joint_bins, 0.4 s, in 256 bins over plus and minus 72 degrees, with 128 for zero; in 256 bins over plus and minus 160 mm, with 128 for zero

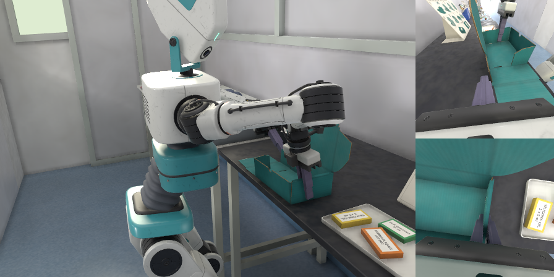R joints 111 48 -124 128 -101 64 75, 399 -193 26, 20 2 -98, 10 -99 0, 8. L joints 74 61 -93 93 -37 48 -85, 480 138 47, 8 -85 -52, -100 -10 1, 0. Torso joints 299. Base. Camera -151 -1085 575, 24 92 -32, 96 -27 -5

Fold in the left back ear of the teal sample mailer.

128 128 128 128 128 128 128 0 116 129 132 135 141 119 112 0 128 128 128 128
